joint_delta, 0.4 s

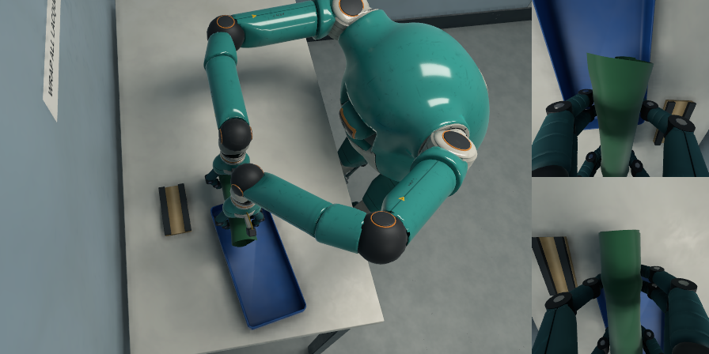R joints 113 37 -73 91 87 -92 -92, 517 4 77, 8 -2 -100, -98 17 -9, 36, tips 0 -25 145, 12 28 146, -12 27 146. L joints 132 57 -105 100 -75 66 55, 536 118 77, 9 -2 -100, 98 -16 9, 35, tips 0 27 146, 12 -26 147, -12 -26 147. Torso joints 389. Base. Camera 703 529 1197, -23 -40 -89, -91 41 5

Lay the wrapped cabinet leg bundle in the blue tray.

R544354488333499510458485t500508498i500493498m500493498 L497619471532491502437485t500496499i500503499m500504499 B500500500
